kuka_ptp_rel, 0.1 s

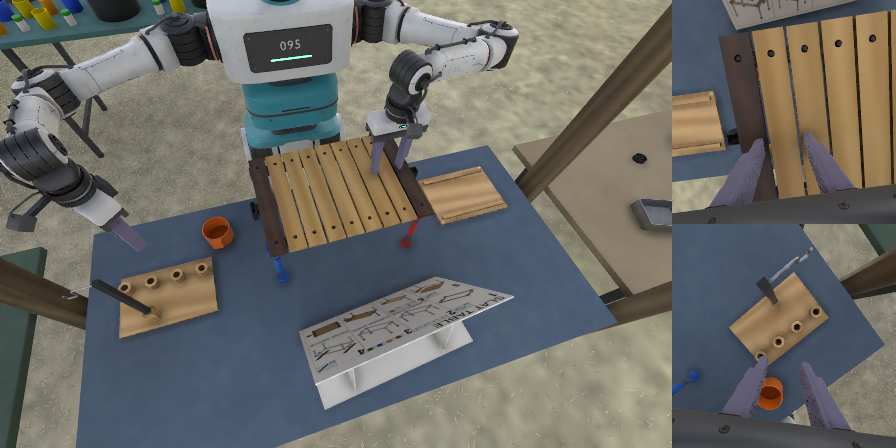R joints 87 65 -69 88 88 -108 68, 468 -425 244, 0 -1 -100, -71 -71 1, 46. L joints 96 46 -81 114 100 -100 72, 400 183 239, 0 0 -100, 6 -100 0, 56. Torso joints 387. Base. Camera 880 -90 854, -48 15 -86, 25 97 3

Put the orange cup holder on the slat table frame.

R: PTP_REL {A1 -1.80, A2 1.12, A3 -0.31, A4 3.98, A5 0.42, A6 1.73, A7 -0.59}
R: GRIP(86.3)
L: PTP_REL {A1 1.03, A2 0.09, A3 -0.41, A4 -2.15, A5 0.38, A6 -0.44, A7 -2.12}
